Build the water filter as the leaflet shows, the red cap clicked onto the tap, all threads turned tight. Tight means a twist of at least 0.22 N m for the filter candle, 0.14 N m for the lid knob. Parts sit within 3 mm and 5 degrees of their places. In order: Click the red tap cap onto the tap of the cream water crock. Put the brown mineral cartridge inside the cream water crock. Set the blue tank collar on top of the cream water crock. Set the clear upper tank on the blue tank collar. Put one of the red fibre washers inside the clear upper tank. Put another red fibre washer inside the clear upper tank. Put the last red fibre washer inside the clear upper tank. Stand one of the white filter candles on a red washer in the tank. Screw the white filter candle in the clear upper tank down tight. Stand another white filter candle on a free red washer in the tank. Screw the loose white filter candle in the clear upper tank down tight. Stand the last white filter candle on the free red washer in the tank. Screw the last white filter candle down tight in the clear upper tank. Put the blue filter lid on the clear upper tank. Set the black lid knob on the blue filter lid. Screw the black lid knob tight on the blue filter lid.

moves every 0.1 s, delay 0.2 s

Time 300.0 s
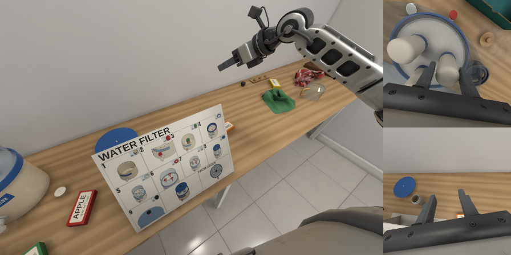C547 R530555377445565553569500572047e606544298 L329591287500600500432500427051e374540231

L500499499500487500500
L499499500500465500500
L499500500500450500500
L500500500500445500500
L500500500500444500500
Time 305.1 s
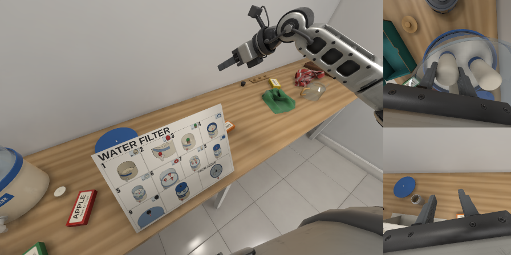C547 R530555377445565553569500572047e606544298 L329591287500600500513500599041e375542232

L500500501500555499500
L501500501500555500500
L501500501500555499500
L501500501500555499500
L501500501500556500500
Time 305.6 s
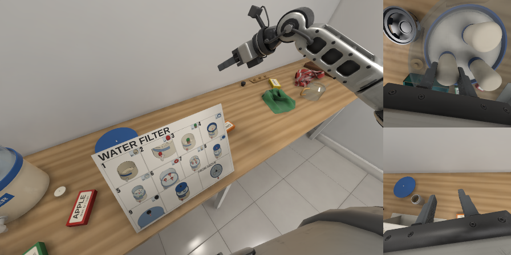C547 R530555377445565553569500572047e606544298 L329591287500600500588500548041e375541231

L501500501500556499500
L501500501500555499500
L501500501500555500500
L501500501500555500500
L501500501500555500500
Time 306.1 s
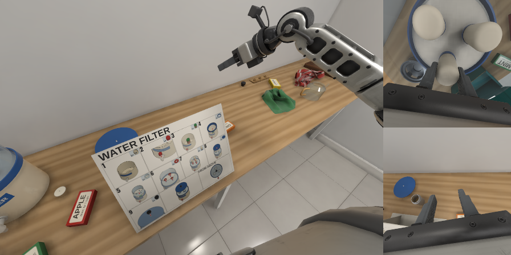C547 R530555377445565553569500572047e606544298 L329591287500600500580500440041e374540231

L501500501500555500500
L501500501500556500500
L501500500500556500500
L501500500500555500500
L501500500500542500500
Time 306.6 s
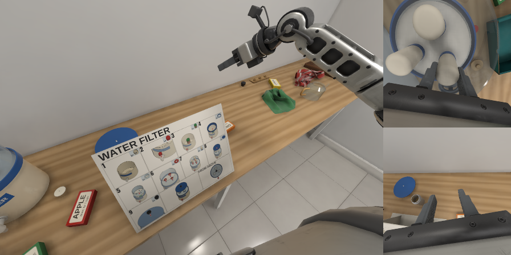C547 R530555377445565553569500572047e606544298 L329591287500600500499500400041e374540231

L501500500500521500500
hold
hold
L501500500500499500510
L501500500500499500506
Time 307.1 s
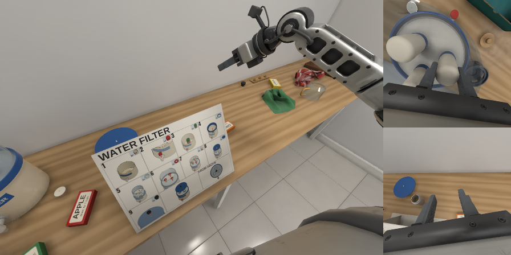C547 R530555377445565553569500572047e606544298 L329591287500600500434500425041e374539231

L500500500
hold
L500500500500496500500
L500500500500477500500
L500500499500456500500
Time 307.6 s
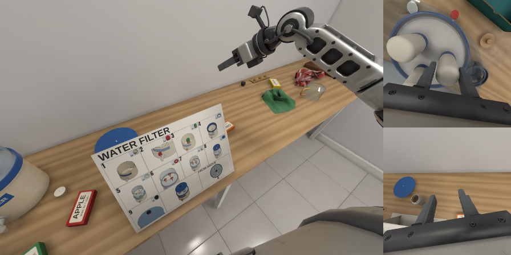C547 R530555377445565553569500572047e606544298 L329591287500600500434500425047e374539231

L500500499500447500500
L500500500500445500500
L500500500500445500500
L500500500500445500500
L500500500500445500500
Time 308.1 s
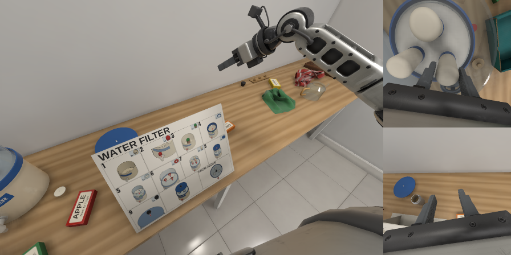C547 R530555377445565553569500572047e606544298 L329591287500600500493500400047e374540231

L500500500500445500500
L500500500500445500500
L500500500500445500500
L500500500500445500500
L500500500500445500500
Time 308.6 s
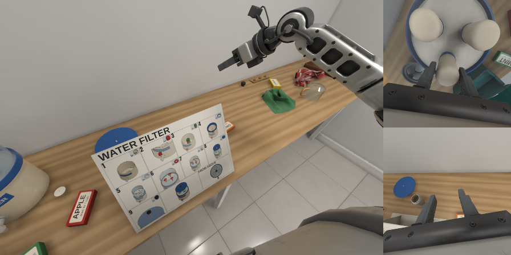C547 R530555377445565553569500572047e606544298 L329591287500600500588500453047e374541231

L500500500500445500500
L500500500500445500500
L500500500500445500500
L500500500500445500500
L500500500500445500500
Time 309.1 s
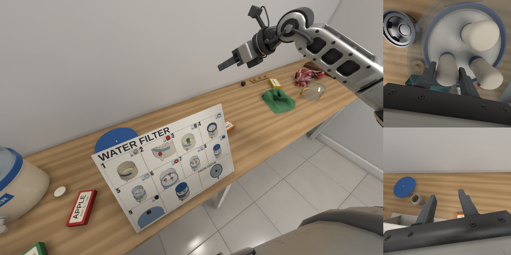C547 R530555377445565553569500572047e606544298 L329591287500600500585500552047e375541231

L500501500500445500500
L500501500500445500500
L500500501500444500500
L500499501500444500500
L500500500500445500500
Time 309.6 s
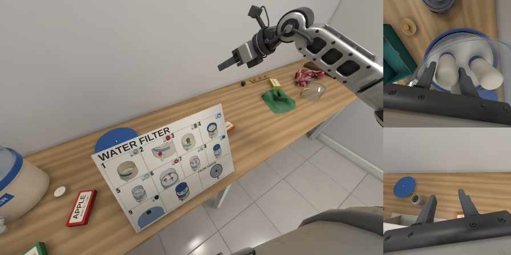C547 R530555377445565553569500572047e606544298 L329591287500600500498500600047e375542231

L500500499500445500500
L500500500500445500500
L500500500500445500500
L500500500500445500500e502506502
L500500500500445500500
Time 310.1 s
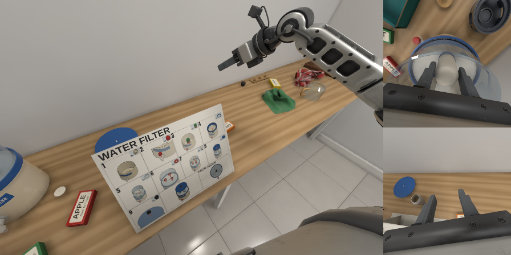C547 R530555377445565553569500572047e606544298 L329591287500600500412500548047e375543232

L500501500500449499500
L500500500500468499500
L500500500500489500500
hold
hold
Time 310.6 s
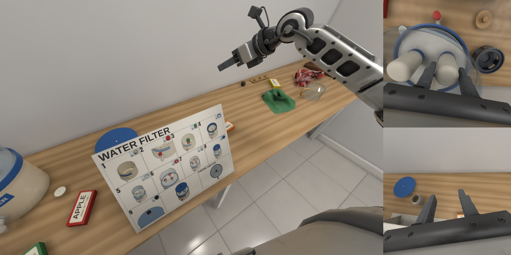C547 R530555377445565553569500572047e606544298 L329591287500600500408501462047e376545233

L500500500500500500460
L500500500500500500460
L500500500500500500490
L500500500500500500490
L500500500500504500490
L500500500500523500500
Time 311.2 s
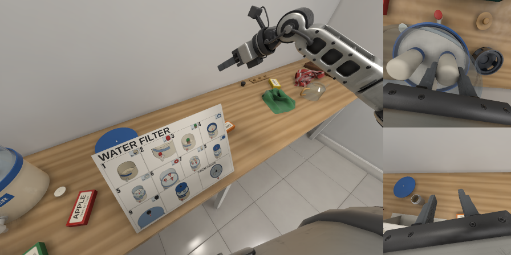C547 R530555377445565553569500572047e606544298 L329591287500600500408500461041e376545233

L500500500500544500500
L500500500500553500500
L500500500500555500500
L500500500500555500500
L499500500500555500500
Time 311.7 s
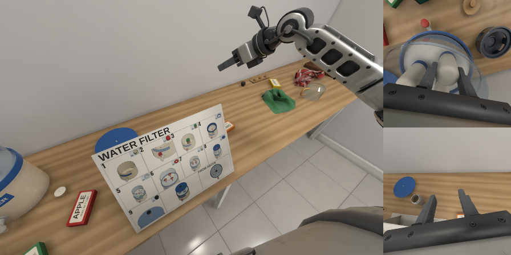C547 R530555377445565553569500572047e606544298 L329591287500600500401500514041e375544233

L499500500500555500500
L500500500500555500500
L500500500500555500500
L500500500500555500500
L500500500500555500500
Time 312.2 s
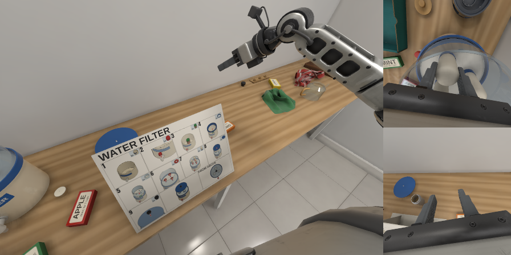C547 R530555377445565553569500572047e606544298 L329591287500600500453500588041e375543232

L500500500500556500500
L500500501500556500500
L500500501500555500500
L500500501500555500500
L501500501500555500500
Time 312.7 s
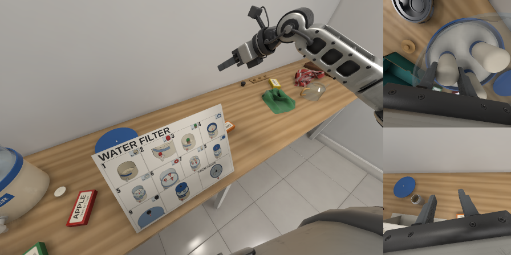C547 R530555377445565553569500572047e606544298 L329591287500600500561500579041e375542232

L501500501500555500500
L501500501500556499500
L501500501500556499500
L501500501500555499500
L501500501500555499500
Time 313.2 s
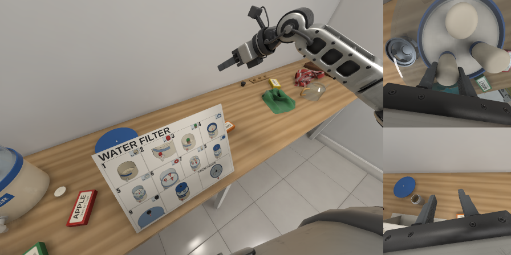C547 R530555377445565553569500572047e606544298 L329591287500600500599500488041e375541232

L501500501500555499500
L502500501500555499500
L502500501500555499500
L502500500500556500500
L501500500500556500500
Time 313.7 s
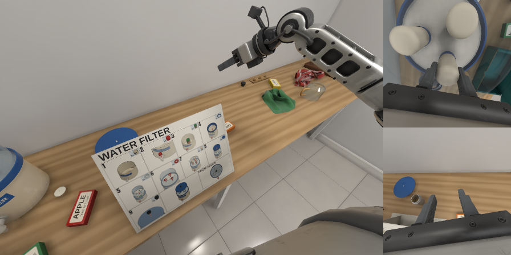C547 R530555377445565553569500572047e606544298 L329591287500600500540500408041e374540231

L501500500500555500500
L501500500500551500500
L500500500500532500500
L500500500500512500500
hold
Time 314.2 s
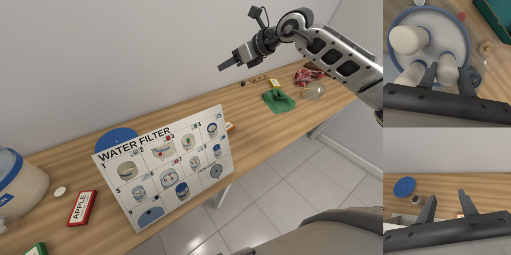C547 R530555377445565553569500572047e606544298 L329591287500600500443500418041e374540231

hold
L500500500500499500510
L500500500500499500506
hold
hold
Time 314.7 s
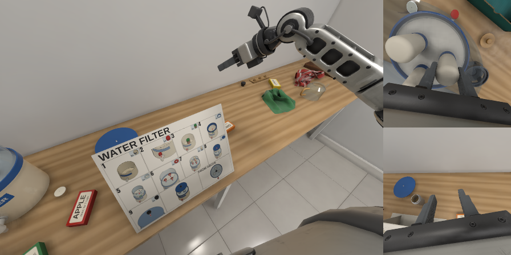C547 R530555377445565553569500572047e606544298 L329591287500600500434500424051e374540231

L500500500500496500500
L500500500500477500500
L500500500500457500500
L500500500500447500500
L500500500500445500500
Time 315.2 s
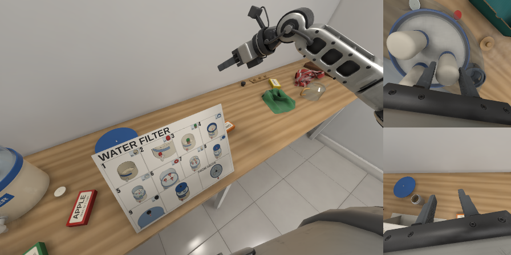C547 R530555377445565553569500572047e606544298 L329591287500600500447500415047e374540231

L500500500500445500500
L500500500500445500500
L500500500500445500500
L500500500500445500500
L500500500500445500500
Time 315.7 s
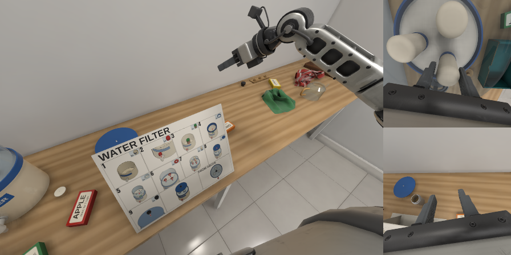C547 R530555377445565553569500572047e606544298 L329591287500600500535500406047e374540231

L500500500500445500500
L500500500500445500500
L500500500500445500500
L500500500500445500500
L500500500500445500500
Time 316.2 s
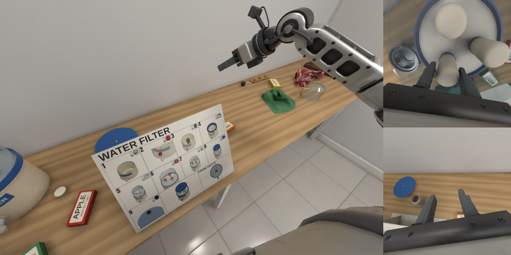C547 R530555377445565553569500572047e606544298 L329591287500600500600500493047e375541231

L500500500500445500500
L500500500500445500500
L500500500500445500500
L500500500500445500500
L500500500500445500500
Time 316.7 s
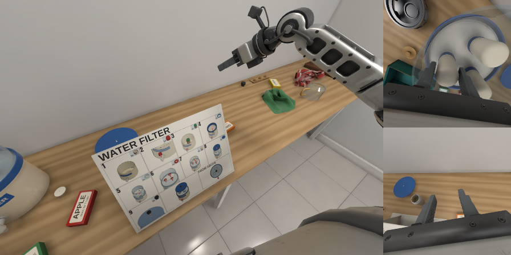C547 R530555377445565553569500572047e606544298 L329591287500600500557500582047e375542232

L500500500500445500500
L500500500500445500500
L500500500500445500500
L500500500500445500500
L500500500499445500500
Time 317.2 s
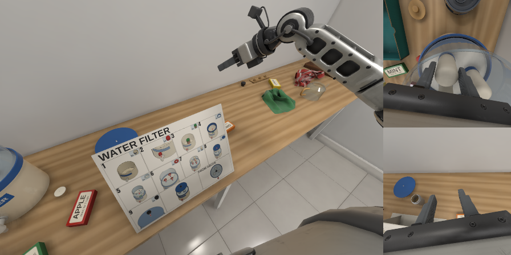C547 R530555377445565553569500572047e606544298 L329591287500600500458500591047e375543232

L500500500500445500500
L500500500500444500500e501505503
L500500499500444500500
L501500500500449500500
L500500500500468500500
